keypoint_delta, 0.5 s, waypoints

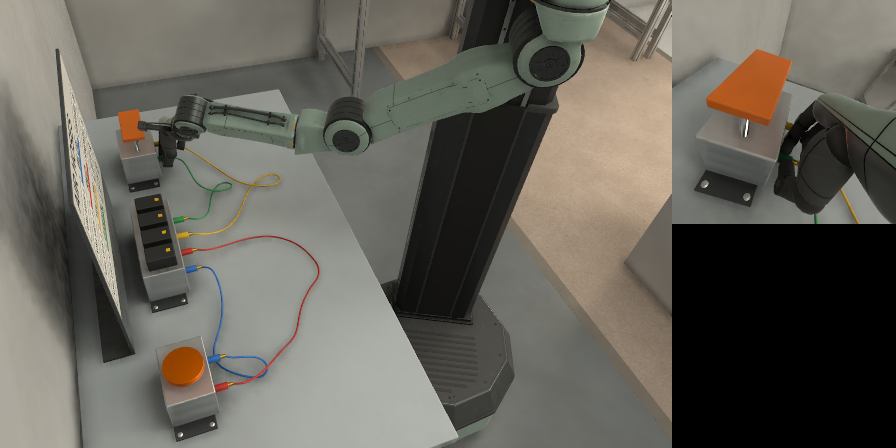R -389 974 1093, -30 95 -10, -24 2 97, 0, tips 18 42 128, 25 66 132, 8 54 76, -14 51 67. Base. Camera 1013, 4 74 67, 100 -5 0

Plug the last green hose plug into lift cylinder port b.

R501500501500500495498500504t505516493i503484490m500500501r500500500 B500500500
